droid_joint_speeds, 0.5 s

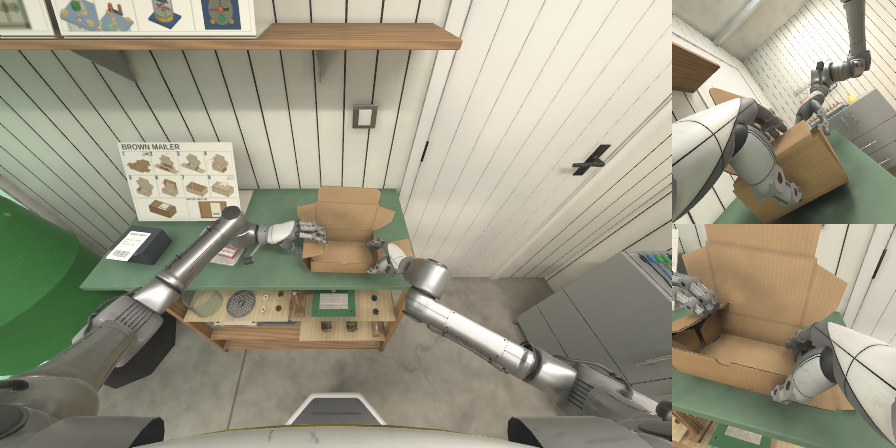R joints 11 40 -49 118 2 -48 84, 536 -110 51, 12 53 -84, 99 -8 9, 71, tips 15 31 136, 25 118 131, 5 117 133, -13 122 127. L joints 28 34 -29 82 127 -62 -86, 582 74 85, 2 -75 -66, -2 66 -75, 84, tips 10 0 133, 25 -101 136, 6 -100 135, -11 -100 132. Torso joints 857. Base. Head 0 48. Camera 133 0 694, 67 0 -74, 0 -100 0

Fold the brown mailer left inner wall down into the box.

[0.00, 0.00, 0.00, 0.00, -0.01, 0.01, 0.00, 0.31, 0.000, 0.000, 0.000, 0.000, 0.000, 0.000, 0.000, 0.000, 0.000, 0.000, 0.000, 0.000, -0.01, 0.05, 0.07, 0.06, 0.06, -0.03, 0.04, 0.20, 0.000, 0.001, 0.002, 0.000, 0.000, 0.000, 0.000, 0.000, 0.000, 0.000, 0.000, 0.000, 0.000, 0.000, 0.000, 0.000, 0.00, 0.00]
